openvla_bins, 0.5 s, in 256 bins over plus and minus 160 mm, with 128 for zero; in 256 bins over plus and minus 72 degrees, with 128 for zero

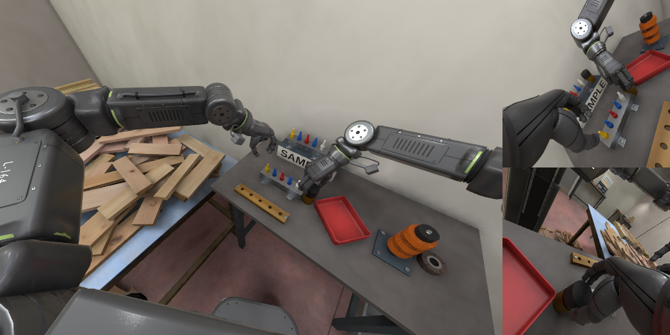R 199 65 543, -2 66 75, -95 23 -22, 49, tips 13 9 105, 20 70 105, 6 70 105, -8 34 53, -18 32 49. L 36 -49 514, 7 65 75, -91 36 -22, 27, tips 13 -19 104, 20 -59 105, 6 -59 105, -8 -34 56, -18 -33 50. Base. Camera 515, 0 -68 -73

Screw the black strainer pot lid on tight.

128 127 127 126 122 120 155 128 128 128 128 128 128 128 128 128 128 128 130 128 128 128 128 128 128 128 128 128 87 128 128 128 128 128 128 128 128 128 128 128 128 128 128 128 128 128 128
